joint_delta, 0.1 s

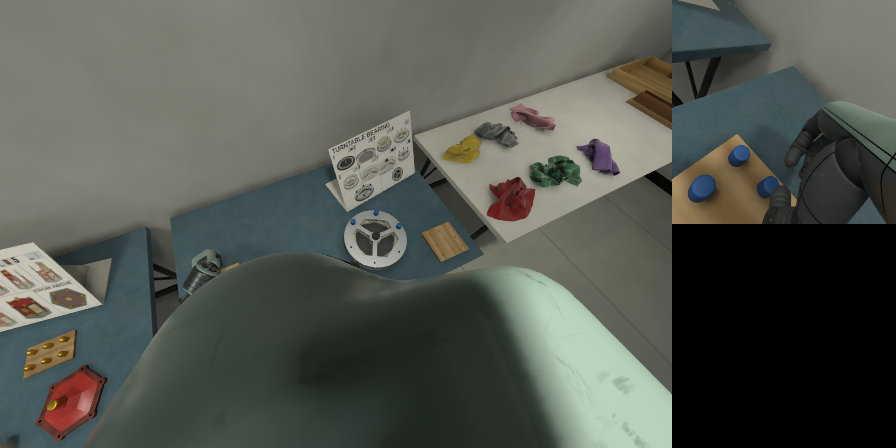R joints -36 1 101 -17 -69 26, 508 266 831, 0 -1 -100, 98 19 0, 14, tips 23 33 128, 23 80 130, 8 52 89, -13 48 80. Torso joints 717. Base. Camera 86 -30 1678, 41 -22 -89, -47 -88 0

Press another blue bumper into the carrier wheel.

R502499501503502499501t500499500i501500500m500500500r500500500 B500500500
